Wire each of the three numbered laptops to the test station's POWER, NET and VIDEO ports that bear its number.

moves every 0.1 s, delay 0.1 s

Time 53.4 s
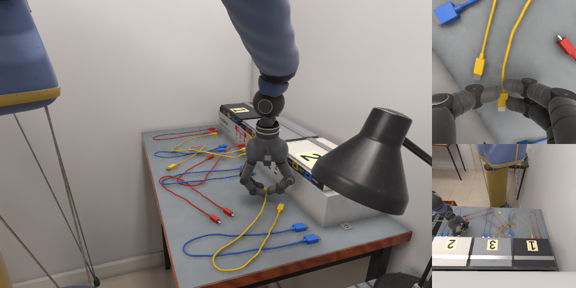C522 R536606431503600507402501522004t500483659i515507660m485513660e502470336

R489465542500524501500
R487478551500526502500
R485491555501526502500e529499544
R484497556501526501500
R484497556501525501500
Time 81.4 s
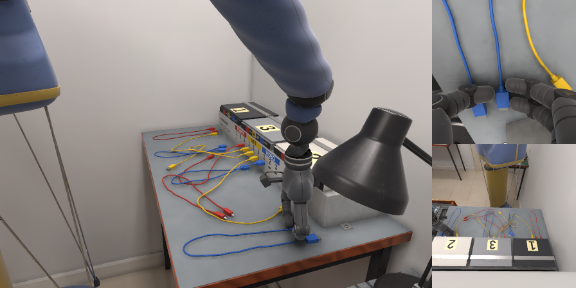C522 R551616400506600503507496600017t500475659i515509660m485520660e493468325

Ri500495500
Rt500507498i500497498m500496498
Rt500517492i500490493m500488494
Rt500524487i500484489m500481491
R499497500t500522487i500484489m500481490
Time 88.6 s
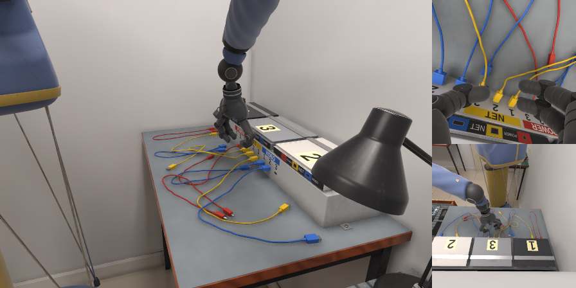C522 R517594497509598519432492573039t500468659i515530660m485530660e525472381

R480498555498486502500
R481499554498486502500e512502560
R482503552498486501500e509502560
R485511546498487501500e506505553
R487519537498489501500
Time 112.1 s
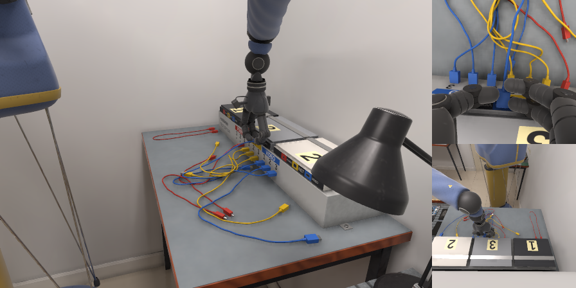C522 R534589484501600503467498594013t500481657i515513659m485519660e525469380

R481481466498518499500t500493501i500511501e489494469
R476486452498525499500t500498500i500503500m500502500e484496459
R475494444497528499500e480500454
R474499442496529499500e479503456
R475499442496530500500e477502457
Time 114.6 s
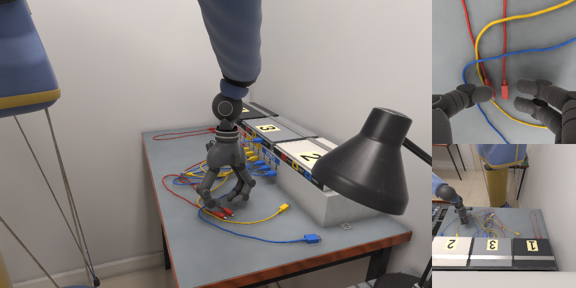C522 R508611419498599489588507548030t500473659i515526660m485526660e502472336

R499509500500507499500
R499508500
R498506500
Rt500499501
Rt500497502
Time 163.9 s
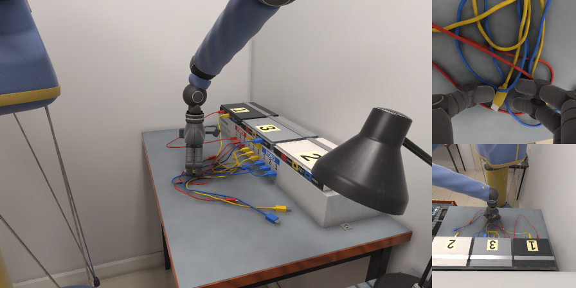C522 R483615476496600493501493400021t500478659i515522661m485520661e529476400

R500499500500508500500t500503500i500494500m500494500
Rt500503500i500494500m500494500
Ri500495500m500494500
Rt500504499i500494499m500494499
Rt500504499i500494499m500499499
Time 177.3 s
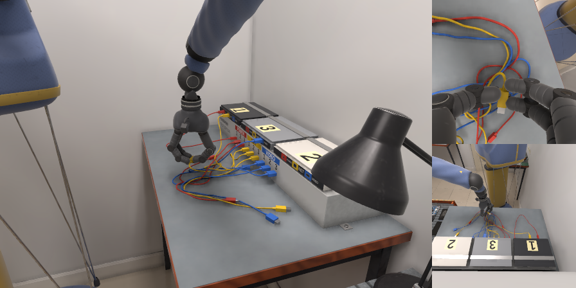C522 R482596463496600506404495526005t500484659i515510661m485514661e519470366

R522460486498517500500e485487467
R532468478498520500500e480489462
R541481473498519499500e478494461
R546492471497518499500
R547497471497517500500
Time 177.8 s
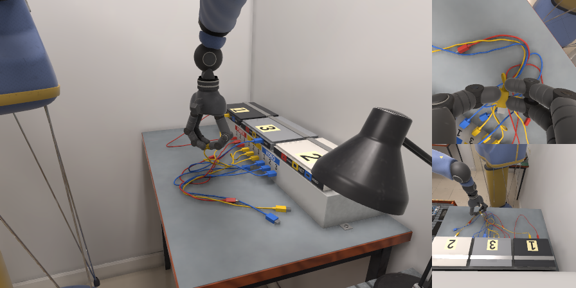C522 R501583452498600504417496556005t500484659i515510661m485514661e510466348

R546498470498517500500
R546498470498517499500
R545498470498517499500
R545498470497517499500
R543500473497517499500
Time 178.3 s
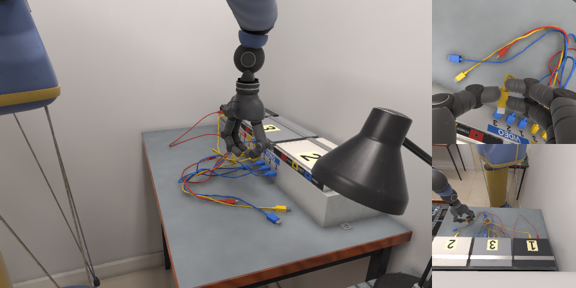C522 R524583438498600502436497577005t500484659i515510661m485514661e503466338

R540502477498517499500
R529506485498516499500
R518507494498514499500
R507504500499508499500
hold
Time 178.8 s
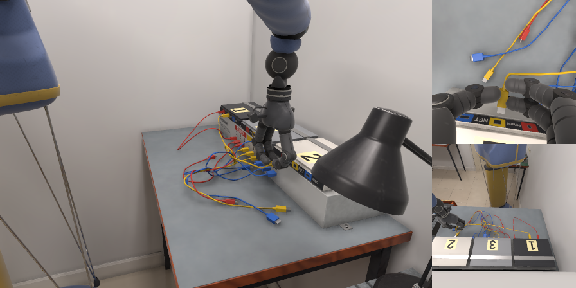C522 R540587430498600499462500592005t500484659i515510661m485514661e503467337

hold
hold
R499498499
hold
hold
hold
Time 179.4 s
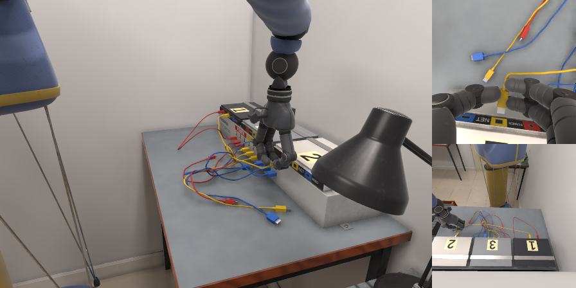C522 R540587429498600499461500592005t500484659i515510661m485514661e502467337

hold
hold
hold
hold
hold
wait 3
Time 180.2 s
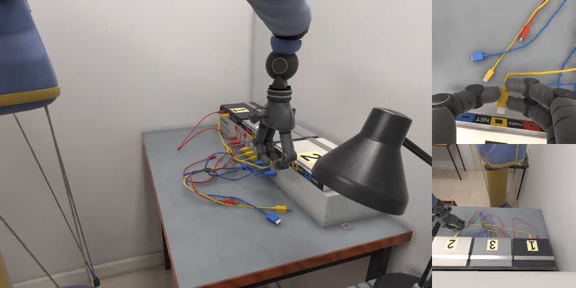C522 R540587429498600499461500592005t500484659i515510661m485514661e502467337

hold
hold
hold
R500498501
R504500502
R509502503499500500500
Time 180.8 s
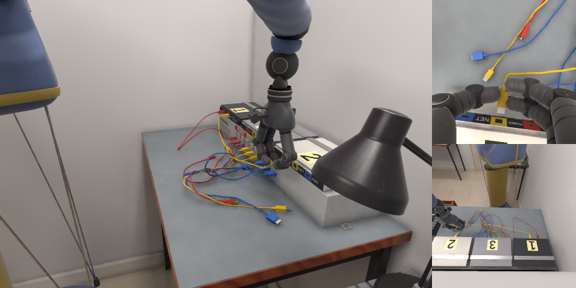C522 R541587430498600499461500592005t500484659i515510661m485514661e503467338

R511502504
R511502505
R508502503
R505503501
R503502501
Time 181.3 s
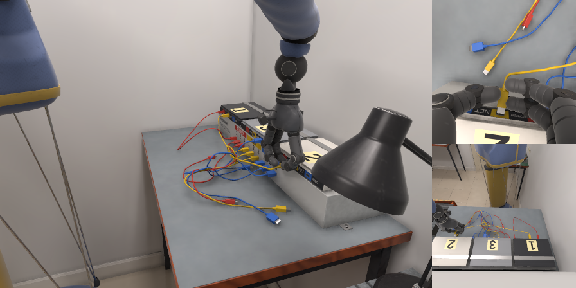C522 R547589432498600498462501592005t500484659i515510661m485514661e506467342

R502502501
R502500501
R502499501e504497504
R501498501
R501498501
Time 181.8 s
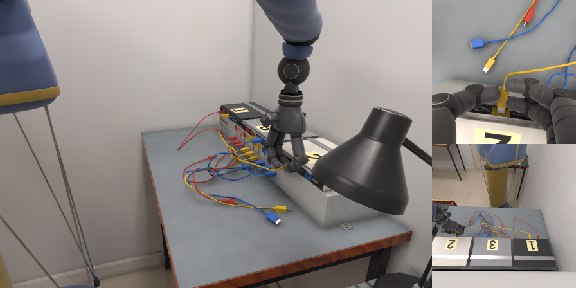C522 R548590432498600498461501592005t500484659i515510661m485514661e507467343

hold
hold
R501498500502500501500
hold
R501498500498500500500
R500498501495500498500
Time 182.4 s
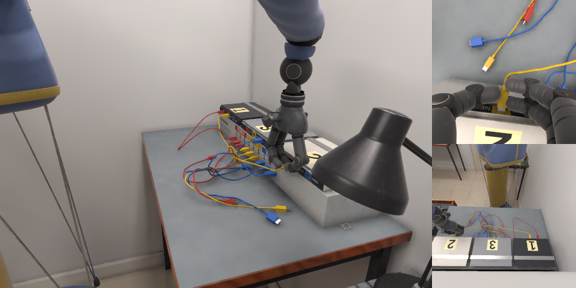C522 R549590432497600500462499592005t500484659i515510661m485514661e507466343

R502498502497500499500
R504498502501499500500
R506498502
R508498502501500500500
hold
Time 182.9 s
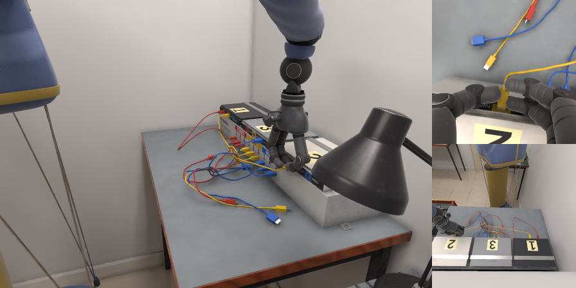C522 R550590433498600498461501592005t500484659i515510661m485514661e509466346

hold
hold
R501498501t500522484i500482487m500477486
R499497500t500511492i500494493m500489492
R498493499t500496500i500508498m500504498
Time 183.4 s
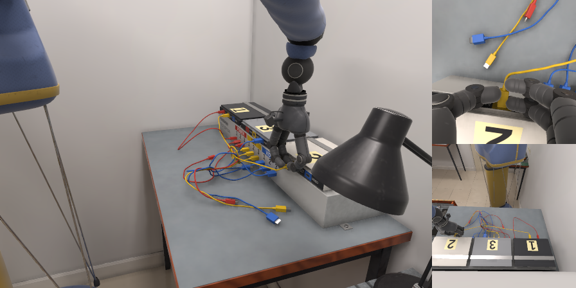C522 R551590433498600498461501592005t500484659i515510661m485514661e509466345

R495489500t500491501i500513499m500509498
R484483508501497500500t500489502i500513500m500509499
R471481517501494500500t500493500i500508501
R461487527500493499500t500498499i500502500m500503500
R455494535500493499500
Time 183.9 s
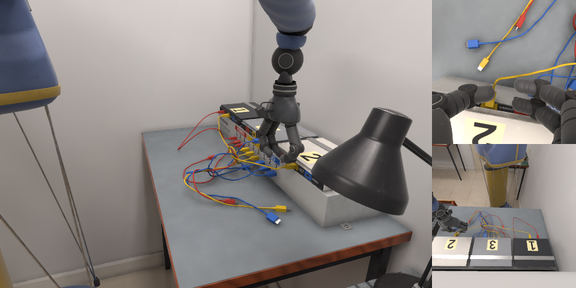C522 R543584438498600499456500590026t500475659i515524660m485523660e507466344

R452499538500494500500i500499500m500499500
R452500538500494501500
R452499537501493501500
R452499537501493500500
R452501535501493500500
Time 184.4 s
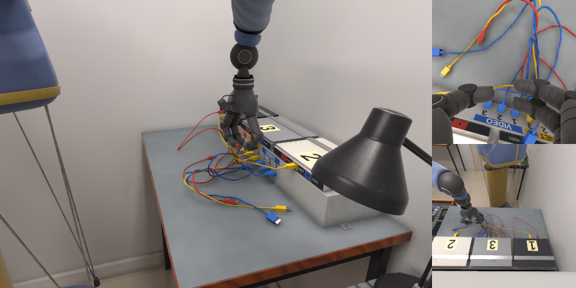C522 R518584457500600499445501584025t500475658i515523660m485523660e514467355

R455505534501494501500e519491537
R461513530501495501500e517491538
R465521527501495500500
R473528520501496500500
R481531513501498501500
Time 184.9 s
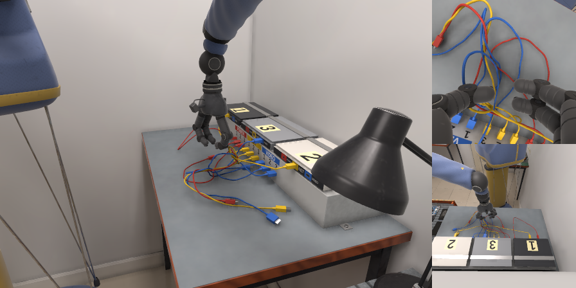C522 R498591473500600499437501578025t500475658i515523660m485523660e524466377

R485532509501498501500
R486531508501498500500
R489525507e503512513
R492517505501499500500e501507509
R496507503
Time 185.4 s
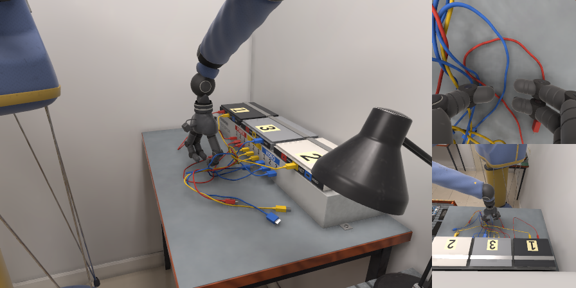C522 R491607478500600499435500576025t500475658i515523660m485523660e527474389

hold
hold
hold
hold
R499507500499501499500
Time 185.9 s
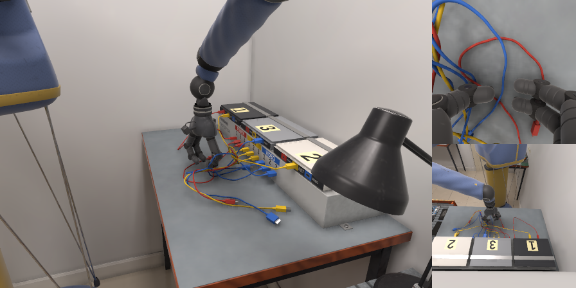C522 R491609478500600500434500576025t500475658i515523660m485523660e527475390

R499514499499502499500
R499515499500502500500
R499511499
hold
hold
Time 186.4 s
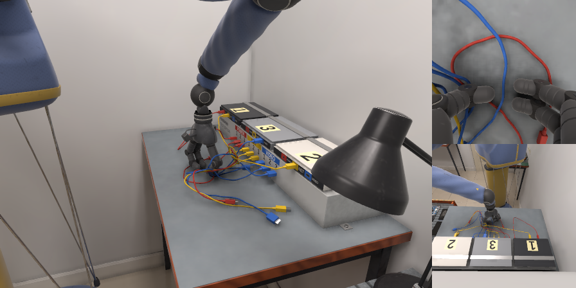C522 R491615478500600500436500577025t500475658i515523660m485523660e527478391

hold
hold
Rt500505500i500495500m500495500
R499499500
hold
Rt500503500i500495500m500495500
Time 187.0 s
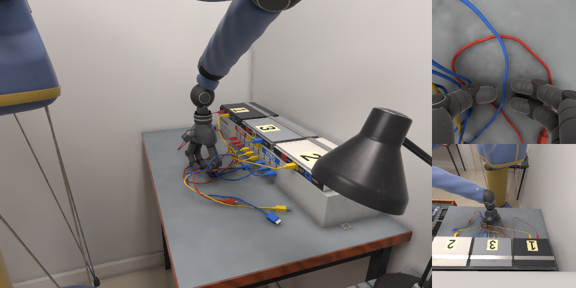C522 R491615478500600500436500577017t500479658i515519660m485519660e527478391

Rt500503500i500495500
Rm500495500
Rt500503500i500495500m500495500
Rt500504500i500495500m500495500
Rt500504500i500495500m500495500
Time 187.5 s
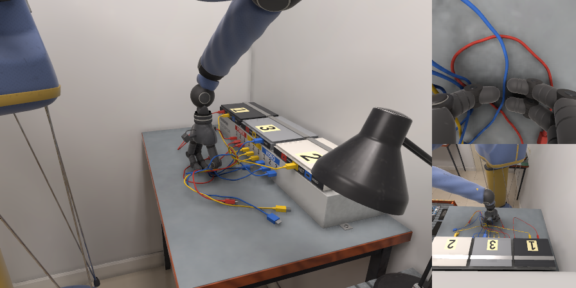C522 R491615478500600500436500577005t500484658i515512660m485512660e527478391

Rt500504500i500495500m500495500
Rt500504500i500495500m500495500
Rt500504500i500495500m500495500
Rt500505500i500495500m500495500
Rt500505500
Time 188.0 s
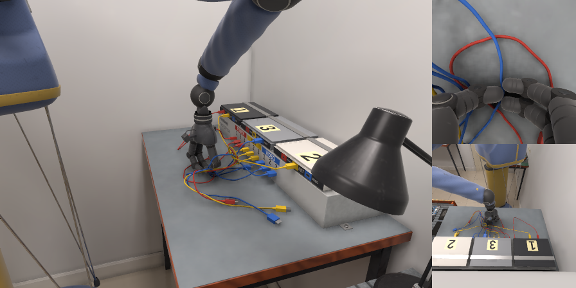C522 R491615478500600500436500577000t500488660i515506661m485506661e527478391

Rt500503498i500497498m500498499
Rt500506496i500495497m500495497
Rt500509494i500492495m500493496
Rm500493496
R497497499
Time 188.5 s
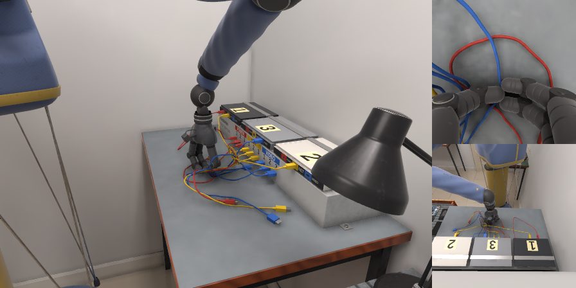C522 R491615478500600500436500577000t500489660i515505661m485504660e527478391

R496495498500502500500
R491493498500504500500
R485492499500507500500
R478492501500509500500
R474494504500510500500
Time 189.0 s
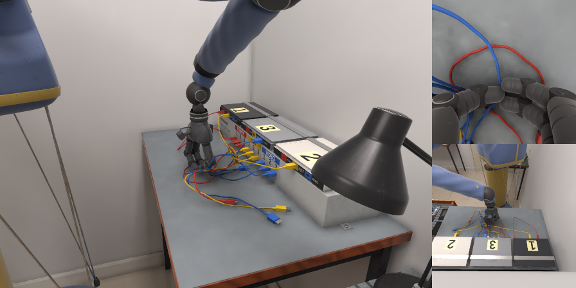C522 R486612477500600500444500583000t500489660i515505661m485504660e527478391

R471495507500511500500e503503517
R471495508500511500500
R471496507500511500500
R472498506500510500500
R473498506500510500500
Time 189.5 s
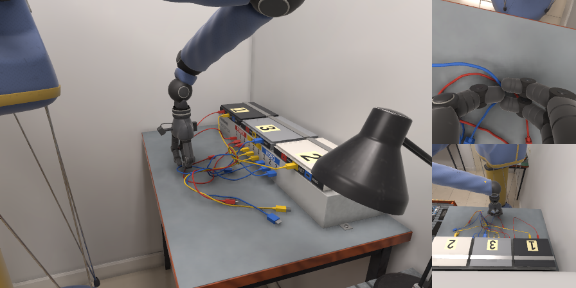C522 R472611480500600500460500592000t500489660i515505661m485504660e529480400

R473499507500510501500
R474500506500509500500e502506520
R475500506500509500500
R475499507500509500500
R475500506500509500500
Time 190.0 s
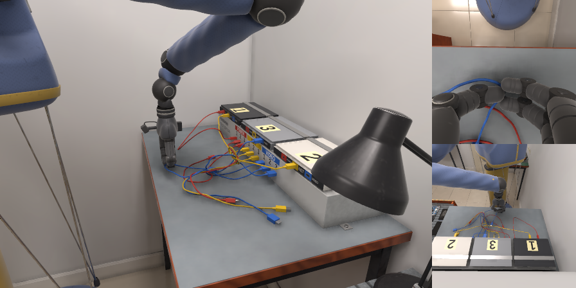C522 R459611484500600500477500597000t500489660i515505661m485504660e530484413

R475500506500509500500
R474500506500510500500
R477500506500508500500
R483500504500506500500
R489499502500504500500e500500507
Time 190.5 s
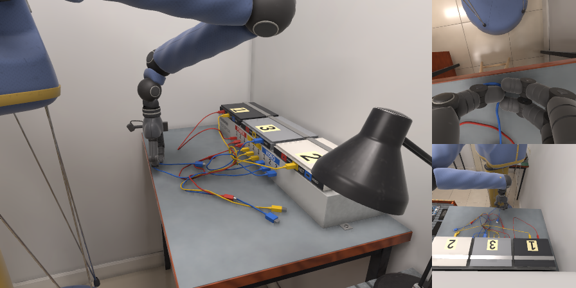C522 R447612487500600500492500600000t500489660i515505661m485504660e529490427

hold
hold
hold
hold
Rt500506495i500495496m500496497
Rt500497498i500506499m500507499
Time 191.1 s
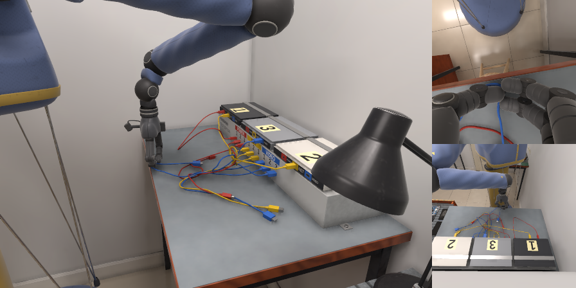C522 R446612487500600500495500600000t500489660i515505661m485504660e529490431

Rt500487499i500517500m500518500
Rt500483500i500521500m500521500
Rt500484500m500517500
Rt500488500m500508500
hold
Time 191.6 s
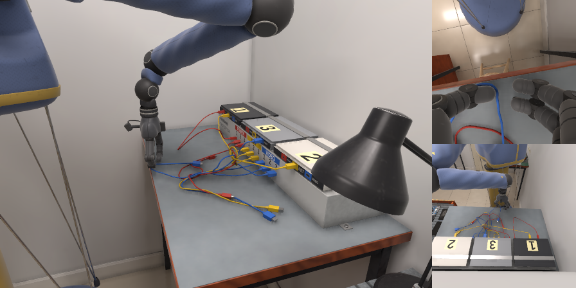C522 R446612487500600500495500600027t500474659i515524660m485523660e529490431

Rt500496500
hold
Rt500501500
hold
Rt500503500
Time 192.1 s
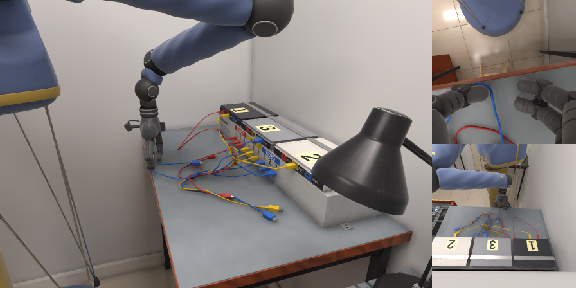C522 R446612487500600500495500600037t500467658i515527660m485526660e529490431

R497496500t500503500
R496492500
R500480500t500502500
R506464500t500502500
R515452501500499499500t500502501
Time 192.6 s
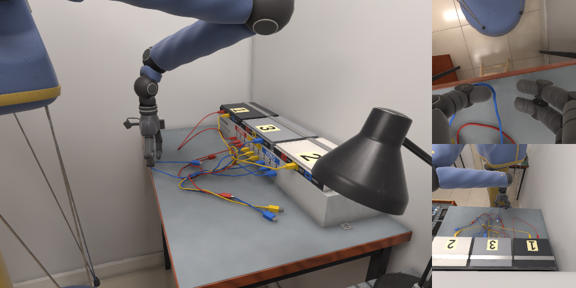C522 R446608487500600500495500600033t500471658i515527660m485526660e529487431

R524447502e504454474
R535454504500498498500e502458466
R546470505500497497500e499471459
R549493504499497497500e500480464
R545513504500498497500
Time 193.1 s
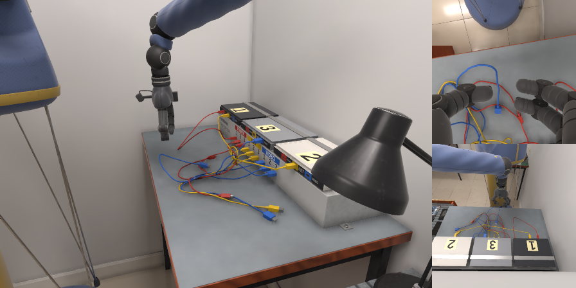C522 R461586488503600501491499600031t500473659i515527660m485526660e531468417

R534527503500498497500t500499499e499502485
R524534502
R518534503e498523489
R514535501
R512531500501499498500
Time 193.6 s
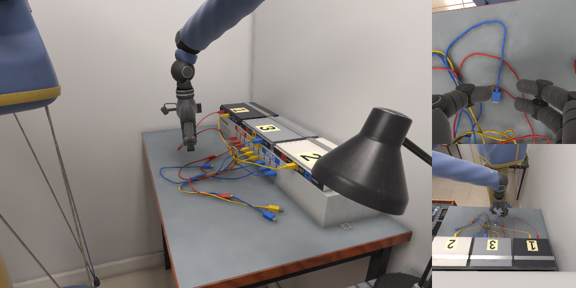C522 R480599490505600501488500599032t500472658i515527660m485526660e531470410

R509523500
R504513500
R501504500
hold
R498499500
